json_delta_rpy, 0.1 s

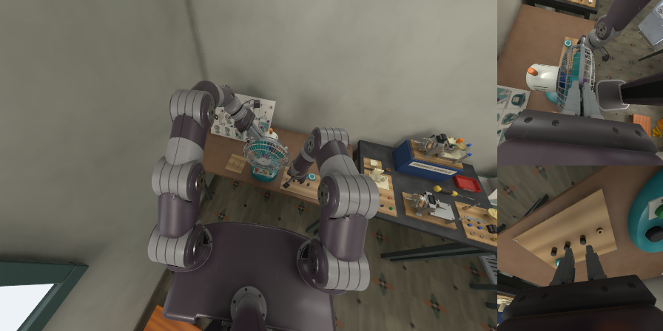R 495 -205 78, 30 -18 -94, 48 88 -2, 24. L 537 28 342, -14 -62 -77, -98 20 1, 8. Base. Camera 14 7 897, 54 7 -84, 12 -99 0

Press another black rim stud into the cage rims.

{"right": {"position": {"x": 2.0, "y": 0.2, "z": -4.8}}, "left": {"grip": 0.00}}
